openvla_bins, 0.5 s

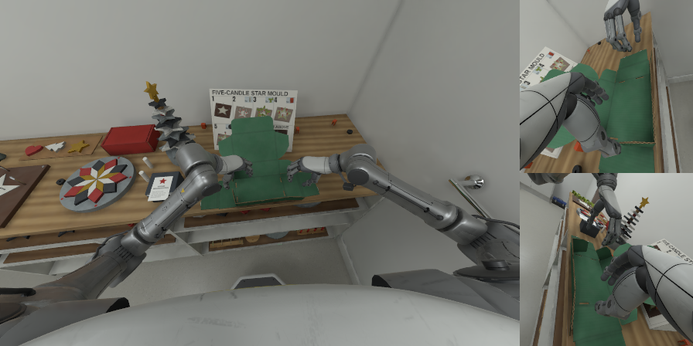R 149 32 676, -25 53 81, -90 -43 0, 40, tips 14 23 134, 25 78 135, 6 79 135, -11 79 132. L -82 28 670, 2 54 84, -76 55 -34, 83, tips 11 -1 134, 25 -101 135, 7 -101 135, -11 -102 131. Base. Head -4 53. Camera 691, 0 -59 -80

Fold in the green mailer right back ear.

197 96 168 122 130 121 98 128 128 128 128 128 128 128 128 128 128 128 128 156 121 138 120 162 185 204 128 128 128 128 128 128 128 128 128 128 128 128 128 128 128 128 128
